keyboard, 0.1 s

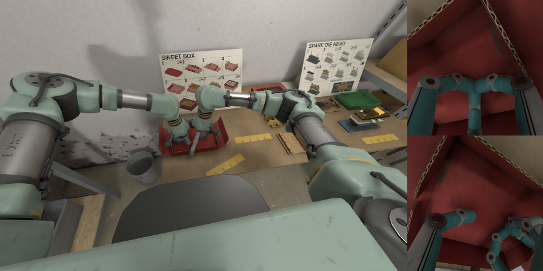R -17 537 392, -14 99 -2, -97 -14 -18, 133, tips 0 -7 142, 94 55 130, -94 54 131. L -93 556 381, 14 99 3, -97 15 -18, 0, tips 0 6 129, 6 -4 130, -6 -4 130. Base. Head -10 53. Camera 1394, 0 80 60, 100 0 0

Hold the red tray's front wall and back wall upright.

R> x18
